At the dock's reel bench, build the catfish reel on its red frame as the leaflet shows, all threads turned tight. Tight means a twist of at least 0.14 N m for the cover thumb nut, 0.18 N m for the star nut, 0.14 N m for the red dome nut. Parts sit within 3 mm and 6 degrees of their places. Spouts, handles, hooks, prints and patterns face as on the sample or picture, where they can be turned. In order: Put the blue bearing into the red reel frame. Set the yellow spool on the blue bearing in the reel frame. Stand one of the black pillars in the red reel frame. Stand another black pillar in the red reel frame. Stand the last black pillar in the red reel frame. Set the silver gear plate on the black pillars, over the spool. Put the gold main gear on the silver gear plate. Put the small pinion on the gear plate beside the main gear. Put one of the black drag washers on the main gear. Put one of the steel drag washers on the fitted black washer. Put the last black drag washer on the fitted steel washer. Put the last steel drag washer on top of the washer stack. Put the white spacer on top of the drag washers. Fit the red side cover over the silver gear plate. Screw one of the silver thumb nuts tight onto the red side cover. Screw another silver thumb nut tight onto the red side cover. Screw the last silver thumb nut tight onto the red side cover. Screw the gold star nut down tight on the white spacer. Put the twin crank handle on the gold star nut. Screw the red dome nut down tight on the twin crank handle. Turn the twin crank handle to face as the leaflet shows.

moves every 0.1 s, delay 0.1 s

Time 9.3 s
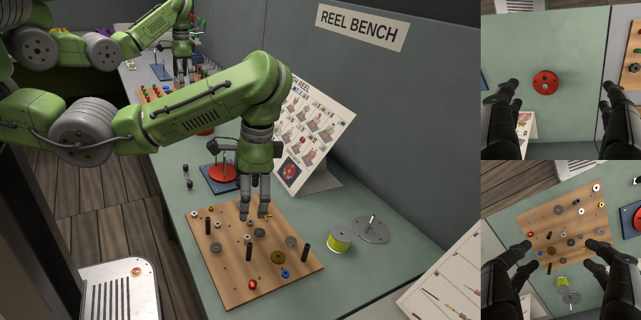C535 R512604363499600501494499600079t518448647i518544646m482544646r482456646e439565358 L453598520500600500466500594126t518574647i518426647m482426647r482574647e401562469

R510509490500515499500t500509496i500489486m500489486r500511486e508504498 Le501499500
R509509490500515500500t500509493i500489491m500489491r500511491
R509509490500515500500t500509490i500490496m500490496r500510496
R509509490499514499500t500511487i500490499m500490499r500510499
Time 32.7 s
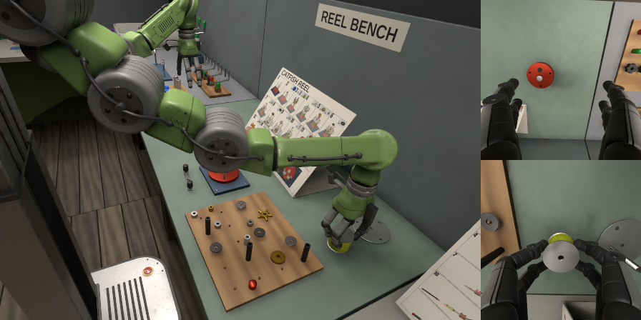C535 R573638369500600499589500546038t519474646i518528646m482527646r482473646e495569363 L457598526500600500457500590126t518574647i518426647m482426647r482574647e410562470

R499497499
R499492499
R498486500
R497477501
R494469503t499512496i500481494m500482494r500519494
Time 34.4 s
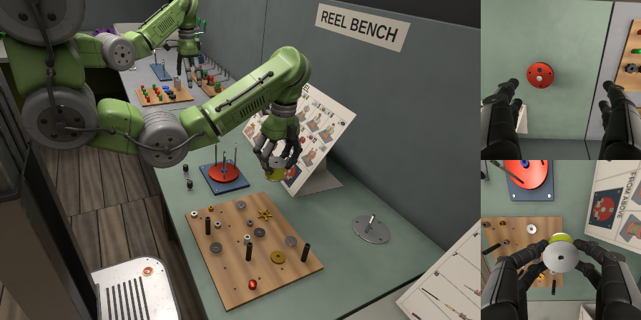C535 R529610406501600500590499544037t519474646i518527646m482527646r482473646e464575373 L457598526500600500457500590126t518574647i518426647m482426647r482574647e410562470

R456488538
R456488537500501501500
R457490536
R460494533
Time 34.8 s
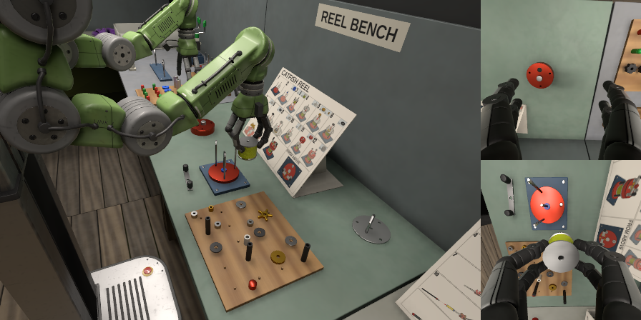C535 R510604422501600499590499543037t519474646i518527646m482527646r482473646e455570376 L457598526500600500457500590126t518574647i518426647m482426647r482574647e410562470

R469501526
R479506517501501501500
R489505508
hold
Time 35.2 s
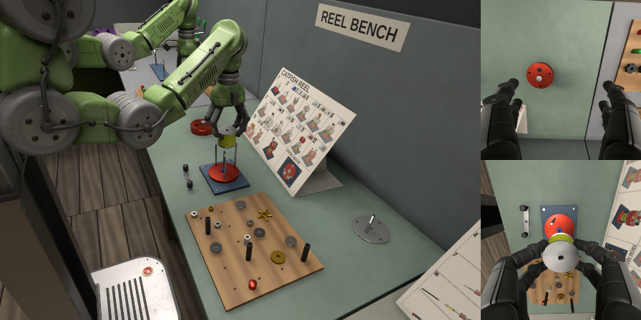C535 R497604433501600499591500542037t519474646i518527646m482527646r482473646e451570378 L457598526500600500457500590126t518574647i518426647m482426647r482574647e410562470

hold
hold
hold
R499504498
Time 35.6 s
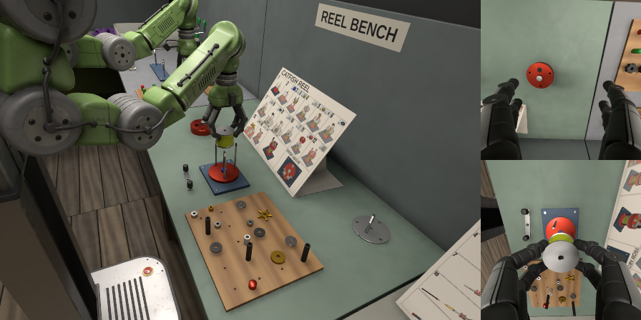C535 R496605434500600500591500542037t519474646i518527646m482527646r482473646e450570378 L457598526500600500457500590126t518574647i518426647m482426647r482574647e410562470

R499510498
R500513498e499507499
R500513499e498504497
R499513499e498503497
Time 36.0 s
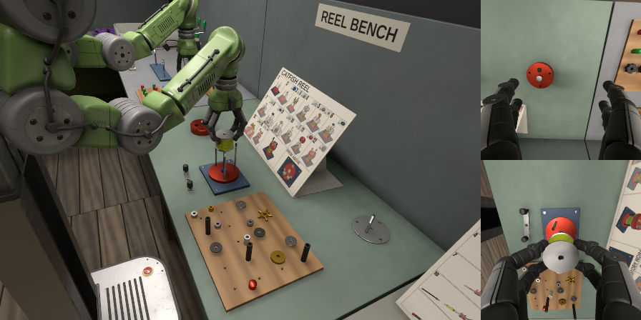C535 R496609434500600500591500542037t519474646i518527646m482527646r482473646e450573378 L457598526500600500457500590126t518574647i518426647m482426647r482574647e410562470

R499514498e498504498
R499519498
R499524499501500500500
R500527500
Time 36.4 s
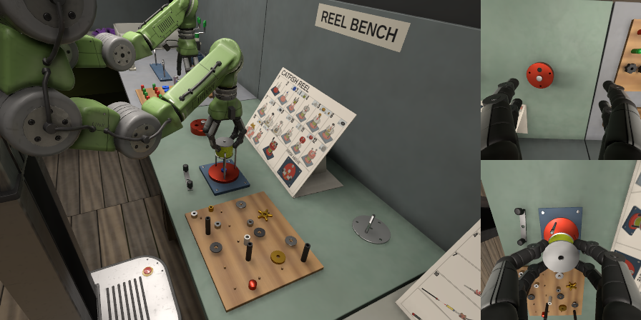C535 R496616434500600499591500542037t519474646i518527646m482527646r482473646e449575377 L457598526500600500457500590126t518574647i518426647m482426647r482574647e410562470

R500527499
R499521499
R499513499t499516495i501475491m501476492r501524492
R499506499
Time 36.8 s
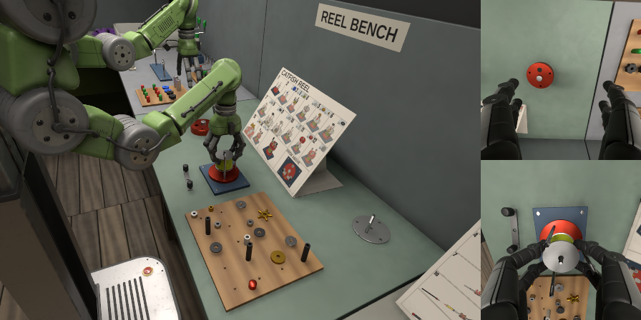C535 R496627434500600500591500542037t519474646i518527646m482526646r482473646e448581376 L457598526500600500457500590126t518574647i518426647m482426647r482574647e410562470

hold
hold
Rt499512496i501481494m501482494r501519494
Rt500504499i500493499m500494499r500507499
Rt500499500i500501500m500501500r500499500
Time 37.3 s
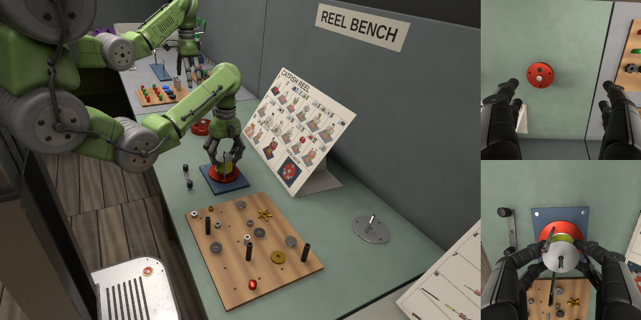C535 R496629434500600500591500542037t519474646i518527646m482527646r482473646e448582375 L457598526500600500457500590126t518574647i518426647m482426647r482574647e410562470

Rt500499500i500501500m500501500r500499500
Rt500499500i500502500m500501500r500498500
Rt500498500i500502500m500502500r500498500
Rt500494500i500505500m500505500r500495500
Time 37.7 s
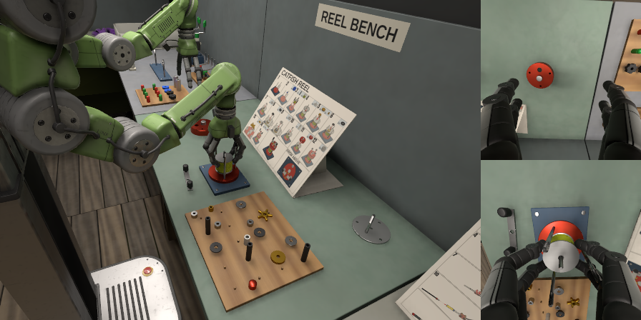C535 R496629434500600500591500542041t519472646i518530647m482529646r482471647e448582375 L457598526500600500457500590126t518574647i518426647m482426647r482574647e410562470

Rt500490500i500508500m500510500r500492500
Rt500492500m500508500
Rr500495500
hold
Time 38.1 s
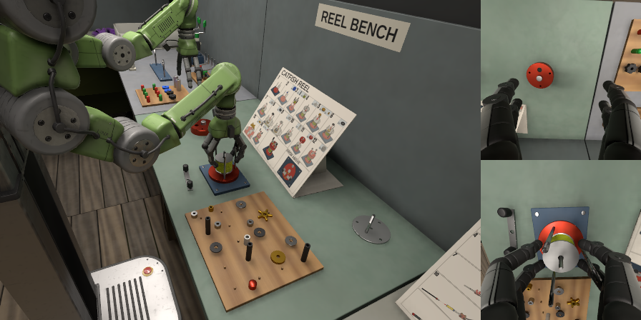C535 R496629434500600500591500542057t519463646i518536647m482537646r482464647e448582375 L457598526500600500457500590126t518574647i518426647m482426647r482574647e410562470

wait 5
R500500498
hold
hold
hold
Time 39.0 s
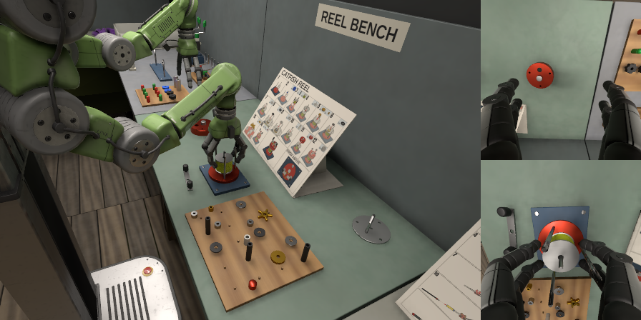C535 R496629434500600500591500542059t519462646i518538647m482538646r482462647e448582375 L457598526500600500457500590126t518574647i518426647m482426647r482574647e410562470

R500492499t500506500i500494500m500494500r500506500
R500482499t500511500i500489500m500489500r500511500
R499470499t500512500i500488500m500488500r500512500
R500460499t500512500i500488500m500488500r500512500
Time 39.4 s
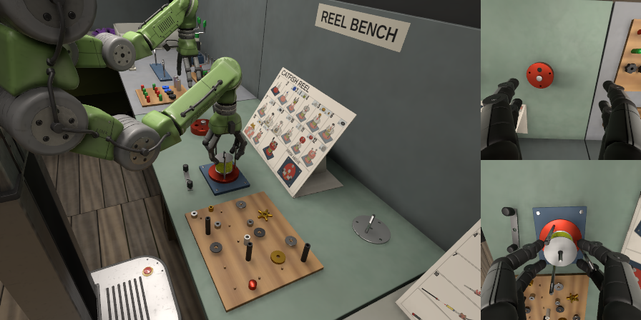C535 R496624434500600500591500542045t519469647i518531647m482532646r482469647e448581375 L457598526500600500457500590126t518574647i518426647m482426647r482574647e410562470

R503454494500498500500t500511500i500488500m500488500r500512500
R507453487499497500500t500502499i500496499m500496499r500504499
R516466473499494501500t500508497i500488496m500488496r500512496
R525482461500490501500t500503500i500497500m500497500r500503500
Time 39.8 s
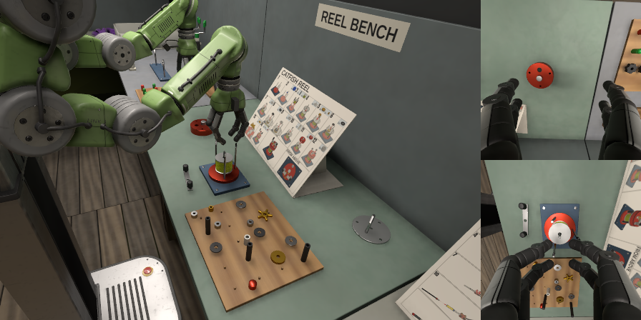C535 R499605430501600500589499545025t519479646i518520646m482521646r482480646e450571376 L457598526500600500457500590126t518574647i518426647m482426647r482574647e410562470

R529495455500488500500t500504500i500494499m500495499r500505499e502487485 Le501501500
R530502453499488500500t500507498i500488496m500489497r500512496
R530507454499489500500t499500500i500499500m500500501r500500501
R529509454500489499500t500505499i500494499m500494499r500506499
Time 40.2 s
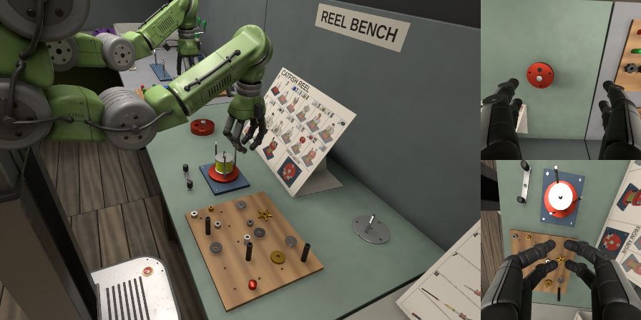C535 R512603411499600500580500560007t519487644i518510643m482511643r482490643e451564370 L457598526500600500457500590126t518574647i518426647m482426647r482574647e410562470

R529509455500488499500t500495502i500508503m500507503r500492503
R529509455499488499500r500494502
R529510455499489499500i500507502
R529510455499489499500
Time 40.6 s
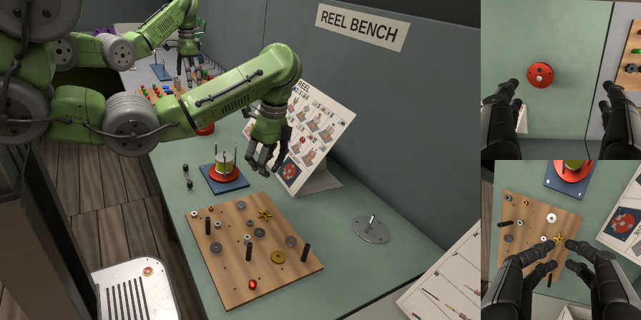C535 R525607392500600500569500573016t519483646i518515646m482516646r482484646e454565366 L457598526500600500457500590126t518574647i518426647m482426647r482574647e410562470

R529509455500488499500
R529509455500488500500
R528509455499489500500
R528510456499489499500
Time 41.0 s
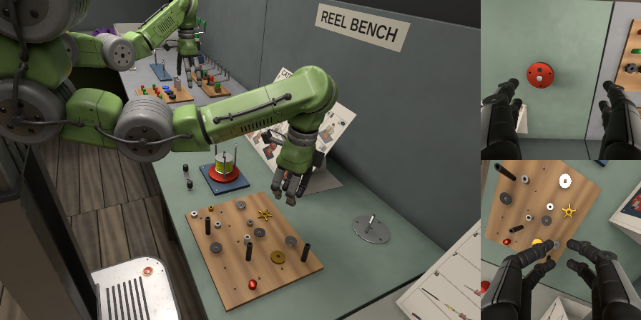C535 R538612373499600501555500583018t519482646i518517646m482517646r482483647e462565363 L457598526500600500457500590126t518574647i518426647m482426647r482574647e410562470

R527512458500489499500
R524513462500490499500
R518514471499493499500
R511514482499495499500
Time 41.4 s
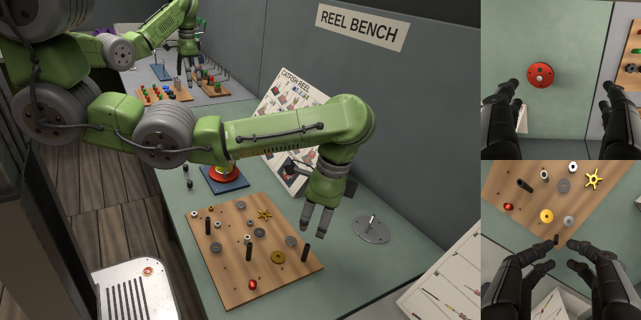C535 R549617356499600501542500591018t519482646i518517646m482517646r482483647e472564358 L457598526500600500457500590126t518574647i518426647m482426647r482574647e410562470

R505509492
hold
hold
hold
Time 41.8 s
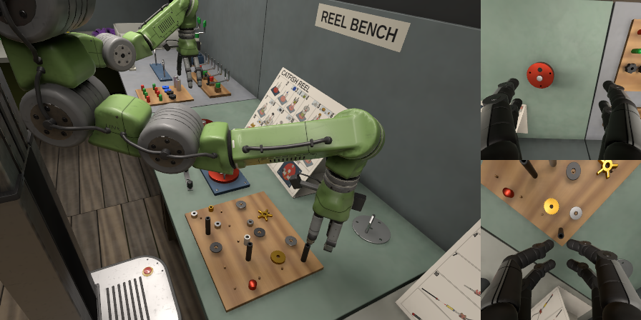C535 R552621353499600500539500592018t519482646i518517646m482517646r482483647e475565356 L457598526500600500457500590126t518574647i518426647m482426647r482574647e410562470

hold
hold
hold
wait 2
R498508501
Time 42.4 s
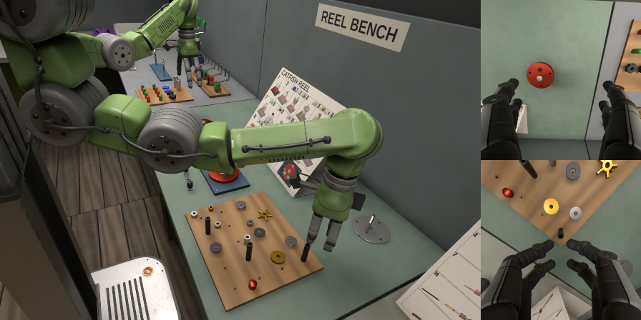C535 R552621353500600500539500592018t519482646i518517646m482517646r482483647e475565356 L457598526500600500457500590126t518574647i518426647m482426647r482574647e410562470

R498518501
R499521500
R500519500500500499500
R499515500
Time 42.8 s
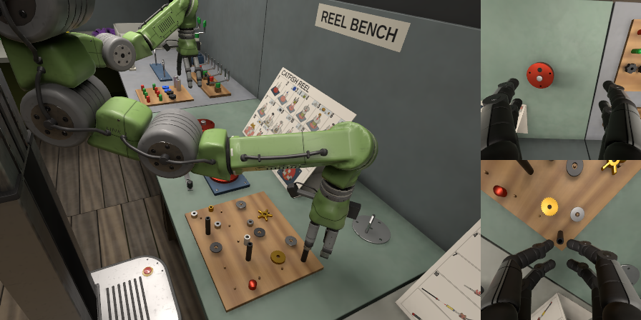C535 R551628353499600500539500592018t519482646i518517646m482517646r482483647e475568356 L457598526500600500457500590126t518574647i518426647m482426647r482574647e410562470

R498511500
R498505500
hold
hold
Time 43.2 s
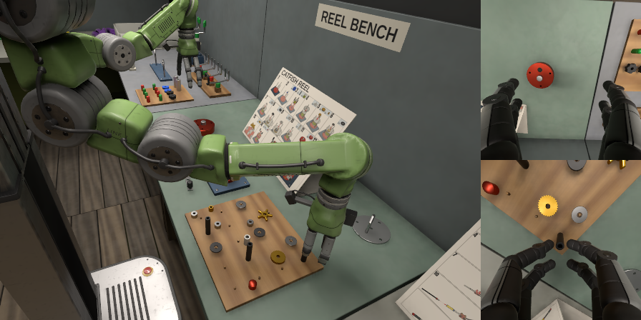C535 R551632353500600500539500592018t519482646i518517646m482517646r482483647e474570356 L457598526500600500457500590126t518574647i518426647m482426647r482574647e410562470

Rt500504500i500496500m500496500r500505500
R499499499500501500500
Rt500504500i500496500m500495500r500505500
R499499500500500500500t500504500i500496500m500495500r500504500
R499500500500499500500t500499500i500499500m500499500r500501500
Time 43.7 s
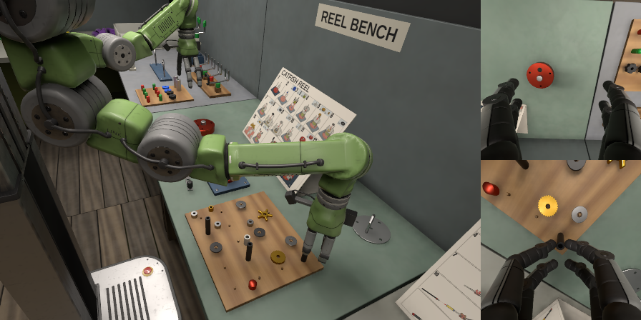C535 R551632353500600500540500592011t519486646i518514646m482513646r482488647e474570356 L457598526500600500457500590126t518574647i518426647m482426647r482574647e410562470

Rt500504498i500493497m500494497r500507497
Rt500508497i500487495m500489495r500512495
R499498500t500511495i500485493m500486493r500515493
R499493500t500510496m500490495
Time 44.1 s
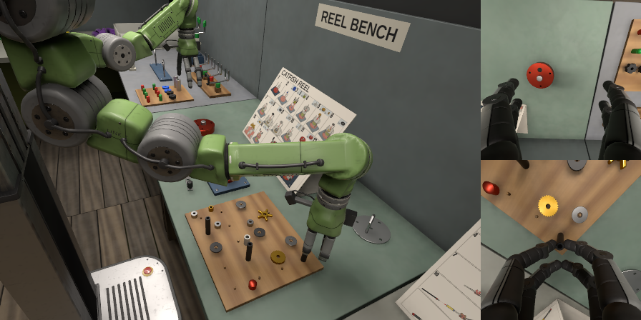C535 R551632353500600500539500592008t519487646i518511646m482507644r482494644e474570356 L457598526500600500457500590126t518574647i518426647m482426647r482574647e410562470

R499487500t500511496i500486494m500490496
R498480502500499500500r500510495
R496474507500498500500
R489473522500494500500i500485494
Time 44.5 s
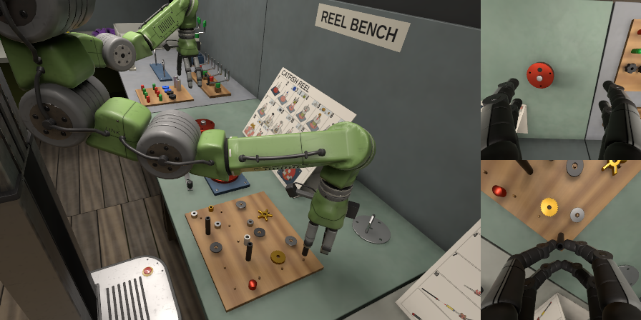C535 R551626354500600500538500592007t519488646i518511646m482506644r482495644e474569357 L457598526500600500457500590126t518574647i518426647m482426647r482574647e410562470

R482476537500490500500
R478480545500488500500
R477483548500487500500
R477486548500486501500
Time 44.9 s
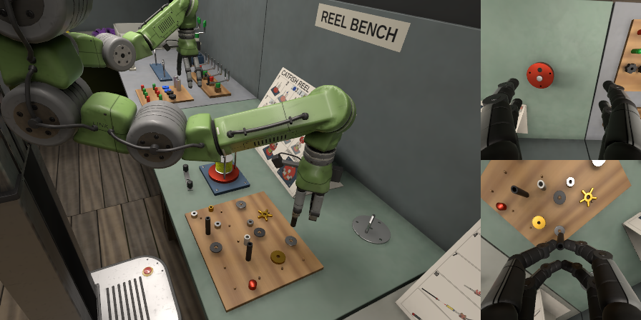C535 R543616370501600500524500597007t519488646i518511646m482506644r482495644e468566361 L457598526500600500457500590126t518574647i518426647m482426647r482574647e410562470

R477487549501486501500
R477487549501487501500
R477487548500487501500
R476487548500486501500
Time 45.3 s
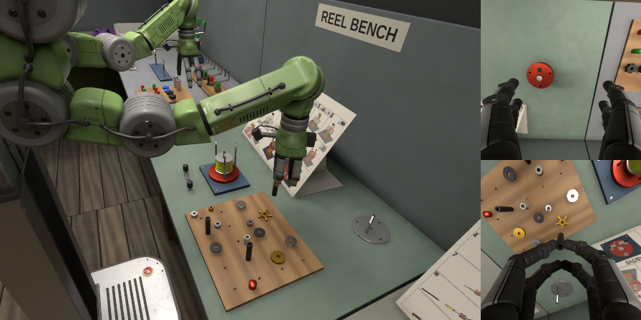C535 R533610391500600500504500600007t519488646i518511646m482506644r482495644e462565367 L457598526500600500457500590126t518574647i518426647m482426647r482574647e410562470

R476486548501487500500
R476487548501487500500
R476487548501486501500
R476487548501486501500
